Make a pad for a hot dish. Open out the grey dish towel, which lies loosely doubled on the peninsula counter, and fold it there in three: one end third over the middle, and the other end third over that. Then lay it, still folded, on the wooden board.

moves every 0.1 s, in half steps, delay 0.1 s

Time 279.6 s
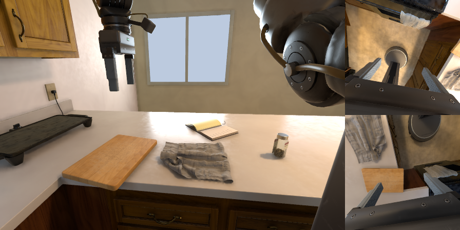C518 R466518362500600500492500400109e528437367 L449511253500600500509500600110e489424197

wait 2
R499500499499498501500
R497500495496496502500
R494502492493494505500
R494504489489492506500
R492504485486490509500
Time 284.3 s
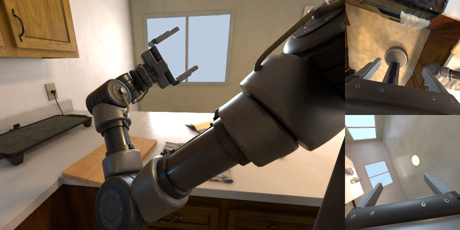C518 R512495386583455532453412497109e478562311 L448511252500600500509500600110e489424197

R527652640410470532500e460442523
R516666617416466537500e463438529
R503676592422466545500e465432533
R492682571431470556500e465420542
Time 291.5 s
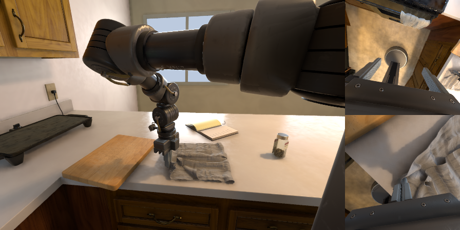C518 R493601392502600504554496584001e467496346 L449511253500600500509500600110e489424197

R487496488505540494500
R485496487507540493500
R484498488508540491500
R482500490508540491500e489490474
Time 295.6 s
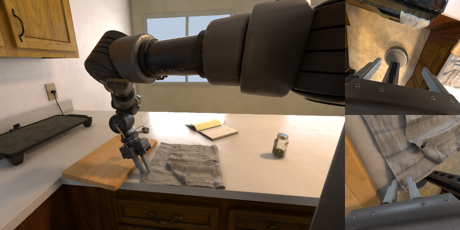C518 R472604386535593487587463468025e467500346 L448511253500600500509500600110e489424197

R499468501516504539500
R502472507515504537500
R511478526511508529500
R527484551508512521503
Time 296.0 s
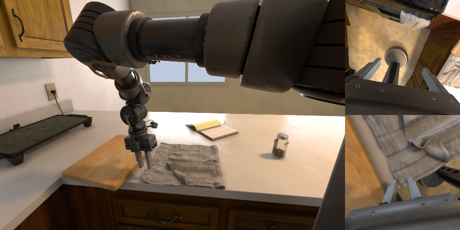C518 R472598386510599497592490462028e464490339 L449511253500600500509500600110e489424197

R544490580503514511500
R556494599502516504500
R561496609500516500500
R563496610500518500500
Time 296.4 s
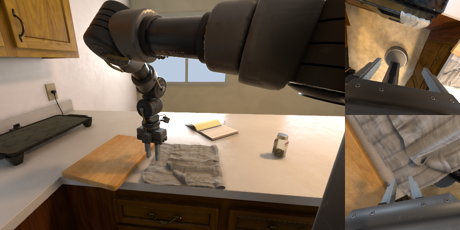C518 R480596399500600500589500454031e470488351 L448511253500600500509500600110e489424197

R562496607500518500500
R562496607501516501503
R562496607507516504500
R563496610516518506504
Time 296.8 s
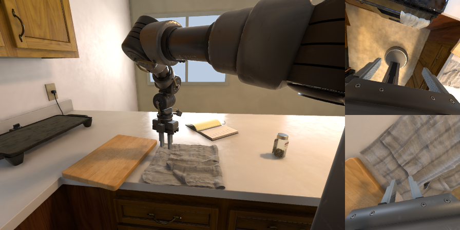C518 R492595420500600500583500444031e485491368 L449511253500600500509500600110e489424197

R564496611522518509500
R556496599522516509500
R534496560514510505500
hold
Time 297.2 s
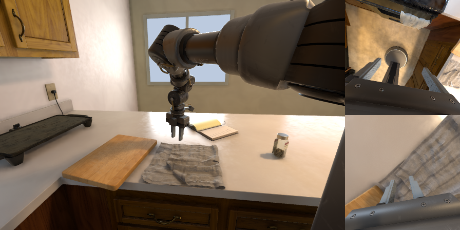C518 R503595439497599510576509436035e499494379 L449511253500600500509500600110e489424197

hold
hold
hold
hold
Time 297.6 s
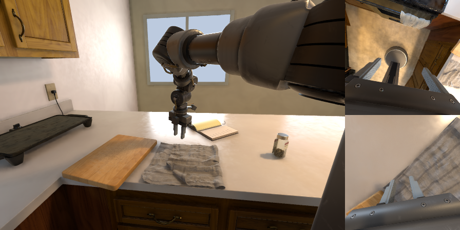C518 R506594444496599514574513434035e501494380 L448511253500600500509500600110e489424197

R483528501491494495500
R463554499484490491500
R457566499482488490500
R465560500487490491500
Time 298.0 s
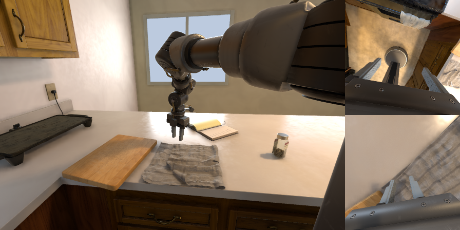C518 R503599444498600509577507436035e503499382 L449511253500600500509500600110e489424197

R480546501
R492530500
R499516499499500501500
hold
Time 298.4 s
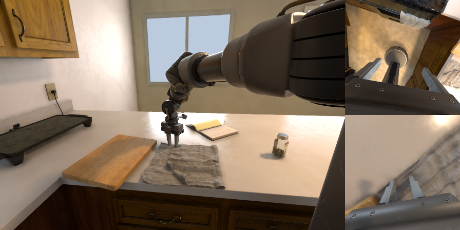C518 R498608444503600503580500440035e510511384 L449511253500600500509500600110e489424197

hold
R499510501
hold
hold
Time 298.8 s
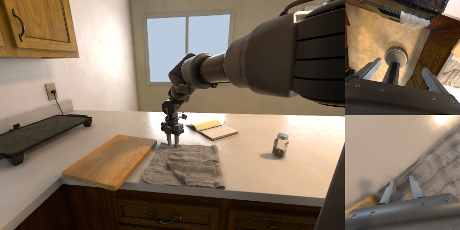C518 R498608444502600502580499440035e512512385 L449511252500600500509500600110e489424197

R499504501
R500500500501500501490
R504500498501500501490
R508500494500500500490
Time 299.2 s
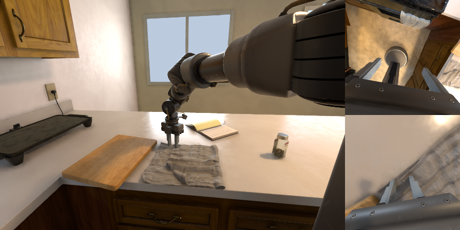C518 R498608444502600503580500440035e511512385 L449511253500600500509500600110e489424197

R512500489500500500490
R512500489500500500490
R514500491501500501490
R512500492500500500474
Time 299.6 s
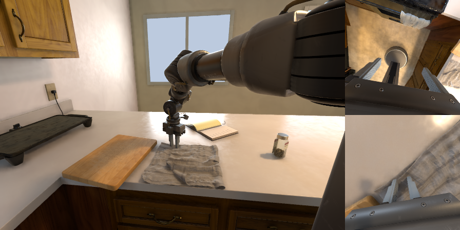C518 R500608442502600503580500440025e509509384 L449511253500600500509500600110e489424197

R508500494
R504496496
R511478491
R518460486
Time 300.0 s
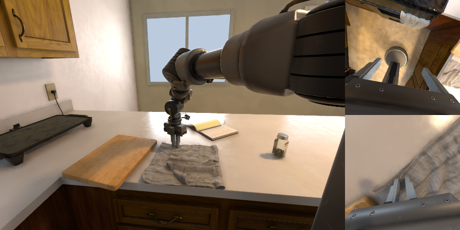C518 R502608441502600502580500440015e507508383 L449511253500600500509500600110e489424197

R515464489
R508480494
hold
R500500500500500500500
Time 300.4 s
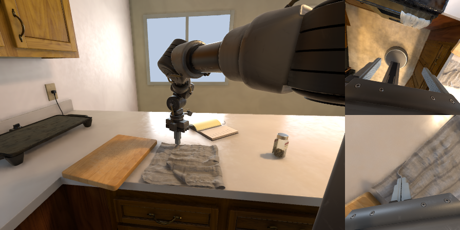C518 R504602439502600503580500439000e504502382 L449511252500600500509500600110e489424197

hold
hold
R499500499
hold
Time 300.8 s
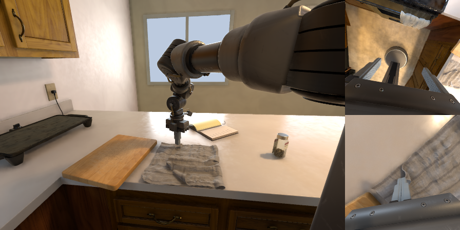C518 R504603439502600503580500439000e504502382 L449511253500600500509500600110e489424197

hold
hold
hold
hold
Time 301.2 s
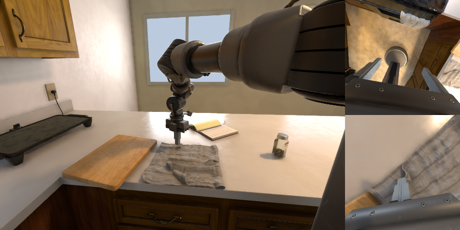C518 R504603439502600503580500439000e504502382 L449511253500600500509500600110e489424197

hold
hold
hold
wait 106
R504500496500504500540
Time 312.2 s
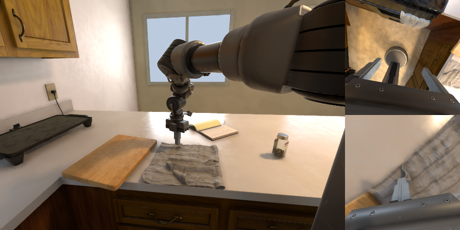C518 R504603439502600503580500439000e504502382 L449511253500600500509500600110e489424197

R505500491499510501540
R507500490497512503540
R507500490497514503534
R508500491499514501500
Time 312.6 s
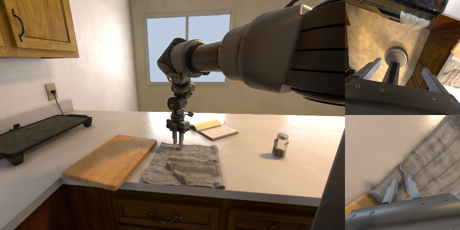C518 R505603438501600502576500435033e504501382 L449511253500600500509500600110e489424197

R507502493499512501500
R504514496499508501500
R503524497
R501528499
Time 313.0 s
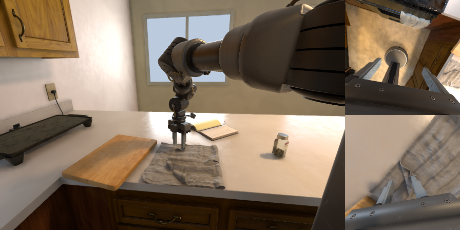C518 R506604437500600501571501430045e504501382 L449511253500600500509500600110e489424197

R500522500
R500512500
hold
R500502500500500500500
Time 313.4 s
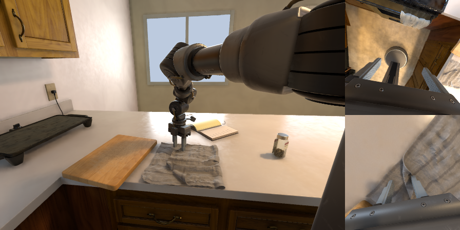C518 R506608437500600500571500430045e505504383 L449511253500600500509500600110e489424197

R500502500500500500484
hold
hold
hold
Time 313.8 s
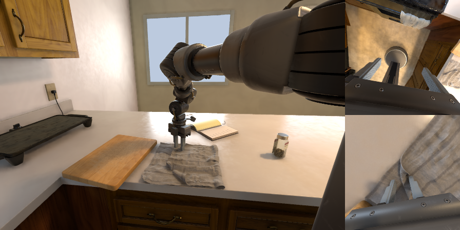C518 R506608437500600500571500430029e505504383 L449511253500600500509500600110e489424197

R499502501500500500485
hold
hold
R500502500
R500502500500500500492
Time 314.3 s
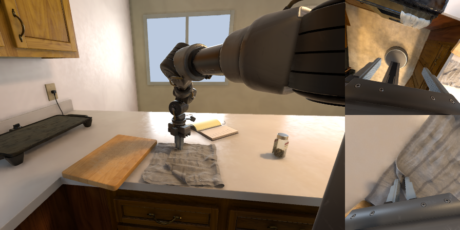C518 R506608437501600500571500430014e506504383 L449511253500600500509500600110e489424197

R500502500500500500492
hold
R500504500500500500495
hold
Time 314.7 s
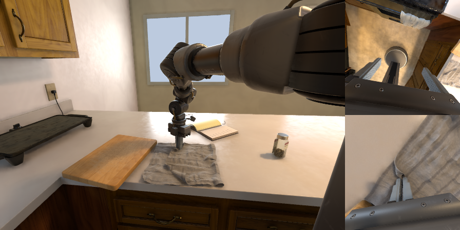C518 R506608437501600500571500430004e506504383 L449511252500600500509500600110e489424197

hold
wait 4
R504492496
R514472488
R516464485
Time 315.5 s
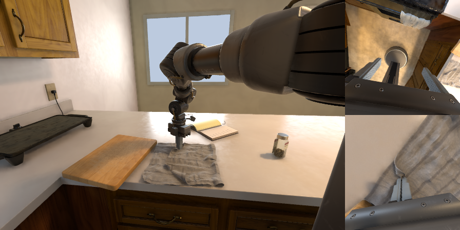C518 R506608437501600500571500430001e505504383 L449511253500600500509500600110e489424197

R511474488
hold
R501498499
hold
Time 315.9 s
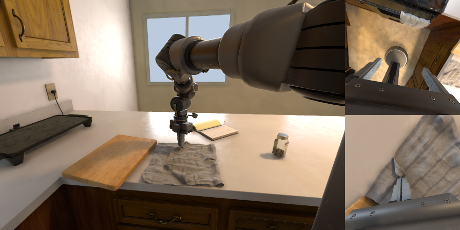C518 R508603434501600500571500430001e503499381 L449511253500600500509500600110e489424197

hold
hold
hold
R513456504503492503500
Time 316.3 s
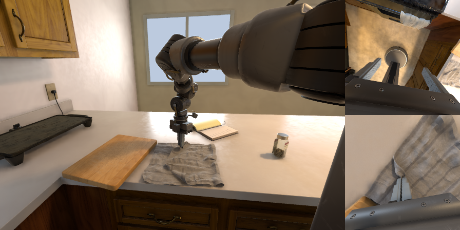C518 R508603435501600500571500430001e503499381 L449511253500600500509500600110e489424197

R526416510504484501500e491448492
R539390511504478501500e494438492
R548394506500476500500e504442496
R562402502497474500500
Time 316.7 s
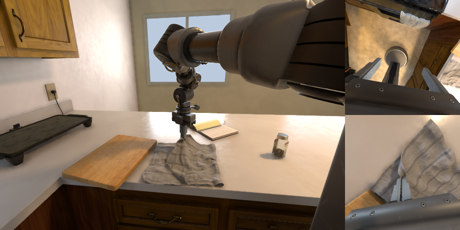C518 R512590436500600502577502436001e501491380 L449511253500600500509500600110e489424197

R575412500496472499500
R589422499496470499500
R598432499499468499500e546456515
R606444499499468499500e552464517
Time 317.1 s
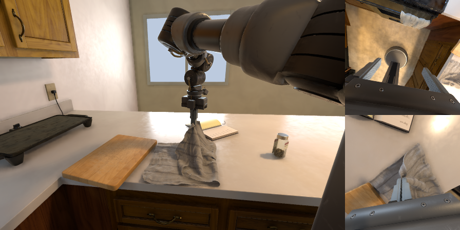C518 R526572436500600501587501451001e506482381 L449511253500600500509500600110e488424197

R609456498500468500500e559466518
R615468498500468500500e568472520
R615484498500470500500e572480522
R615500498499470499500e572502524
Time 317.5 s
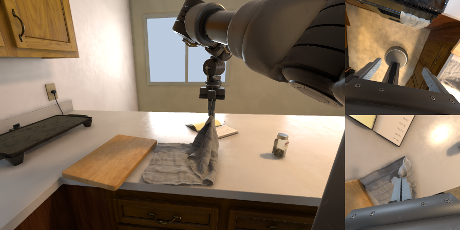C518 R547563435500600501595501470001e517475384 L449511253500600500509500600110e488424197

R615514498499470499500e575512524
R613530500499470499500e578526524
R609544498500470497500
R603558499498470496500
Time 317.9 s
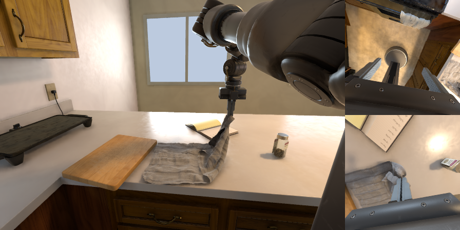C518 R569565435500600500599500490001e532476389 L449511253500600500509500600110e489424197

R595566499495470493500
R586578500495470490500
R581586500497470489500
R572588500498470490500
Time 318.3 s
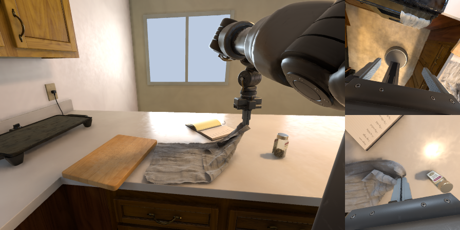C518 R588578434504600497599496510001e546488393 L449511253500600500509500600110e489424197

R564586498497470492500
R552580499498472493500
R538572499500474494500
R528568501500472497500
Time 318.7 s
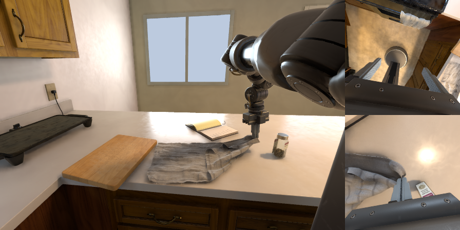C518 R600595434510599496595491529001e556499393 L449511253500600500509500600110e489424197

R521560500499470499500
R511540499499478499500
R506516500
hold
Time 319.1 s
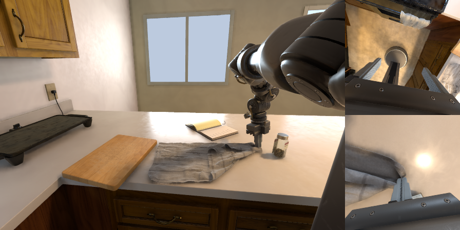C518 R605607434512599497588491546001e563505392 L449511253500600500509500600110e489424197

hold
hold
R500500500500500500516
hold
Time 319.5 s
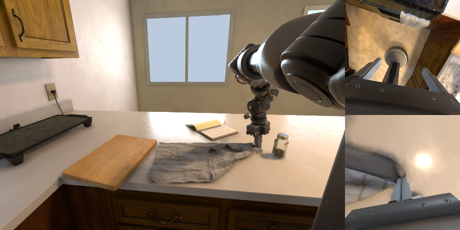C518 R605607434513599497588490546001e562505392 L448511253500600500509500600110e489424197

hold
hold
R503498503
R512496508
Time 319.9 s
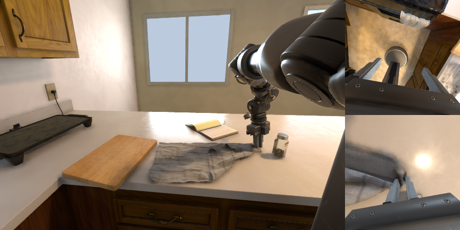C518 R605607434513599497588490546017e562505392 L449511253500600500509500600110e489424197

R515482511503508500509
R512462508507522498500
R497448506510532498511
R479450500510538501500
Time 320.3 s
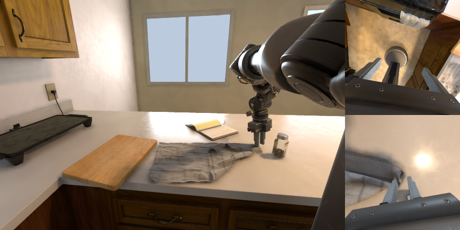C518 R607602436513599499592488538030e563505392 L449511253500600500509500600110e489424197

R455466497506538505500
R436482494503538508500
R425492494499538510500
R419496494501538511500
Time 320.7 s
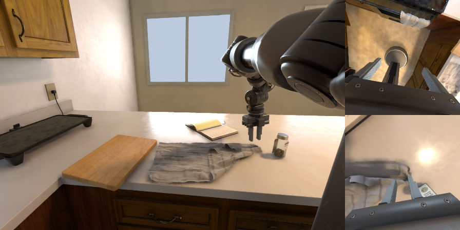C518 R598596435510600500599491513030e556499393 L448511253500600500509500600110e489424197

R416496495501538511503
R413496495500538508500
R415494493500538506500
R412494493502538504500
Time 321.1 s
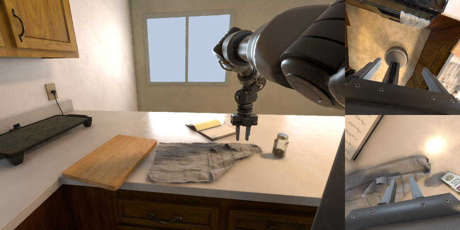C518 R582596435503600499599497488033e548493393 L449511253500600500509500600110e489424197

R412496493502540504500
R412496493503540503500
R412496493501540501500
R412494493501538501500
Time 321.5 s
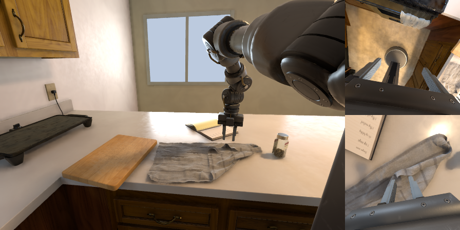C518 R565595434500600500592500462033e539486392 L449511253500600500509500600110e489424197

R412494493500538500503
R413496492500538500500
R412496493500540500500
R411496495500540500500
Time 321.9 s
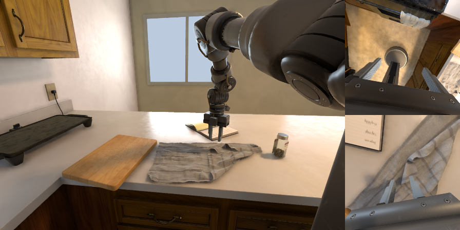C518 R548594433500600500579500439036e531480390 L449511253500600500509500600110e489424197

R429496495500532500500
R460498496
hold
hold
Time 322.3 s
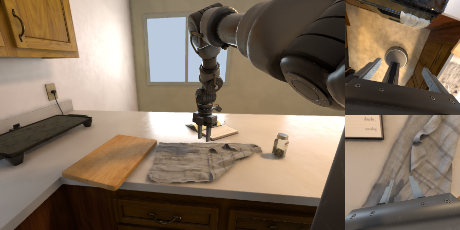C518 R536594433501600500567500426036e526477388 L448511253500600500509500600110e489424197

hold
hold
R526514486500514500497
R552528475500528500500
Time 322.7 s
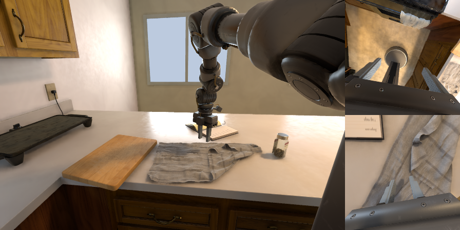C518 R536594433500600500567500426036e526477388 L449511253500600500509500600110e489424197

R572538465500536500500
R573538466500534500500
R573538466500534500500
R566538468500534500500
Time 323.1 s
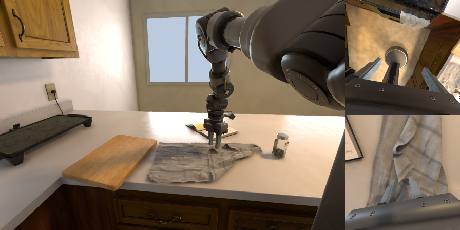C518 R549601426500600500549500413033e532480390 L449511253500600500509500600110e489424197

R545534476500524500500
R523530489500512500500
R507518498
R503508500500500500489
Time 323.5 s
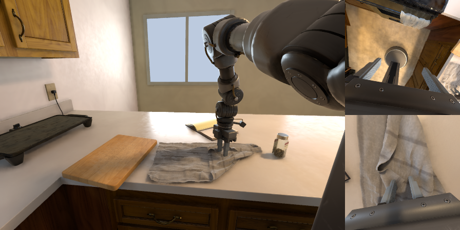C518 R557608422500600500536500407033e538484391 L449511253500600500509500600110e489424197

R499500504
R496500507500500500490
R494500513500500500490
R494500513500500500491
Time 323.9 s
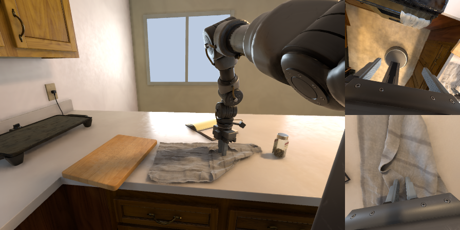C518 R557608423500600500536500407012e539485392 L449511253500600500509500600110e489424197

R494500513500500500494
R495500512
R498500509500500500495
R499498504
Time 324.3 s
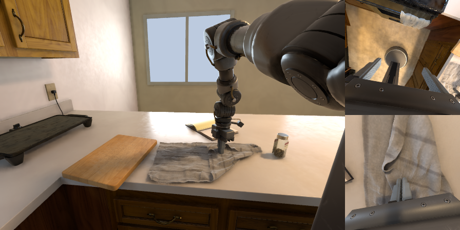C518 R556608426500600500536500407001e539486392 L449511253500600500509500600110e489424197

R499492504
R496488507
R497488506
R499494501
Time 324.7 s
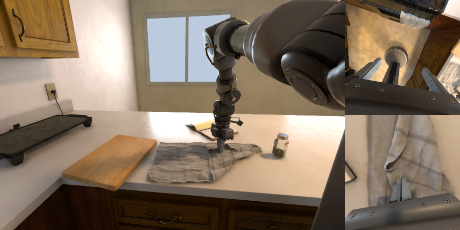C518 R555607427500600500536500407001e539486392 L449511253500600500509500600110e489424197

hold
hold
R531482477500494500500
R563464454500490500500
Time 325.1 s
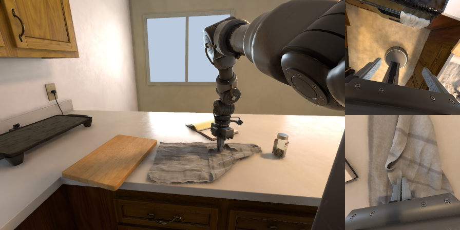C518 R555606427500600500537500407001e539485392 L449511253500600500509500600110e489424197

R582454436500486500500
R583456432500486500500
R581464428500486500500
R582474426500486500500
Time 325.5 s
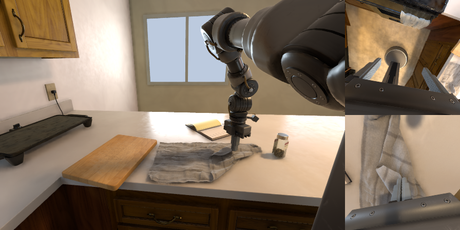C518 R570598415500600501545500411001e537481391 L449511253500600500509500600110e489424197

R578486422500484500500
R576498418499484499500
R572510414499484499500
R566520411499484501500
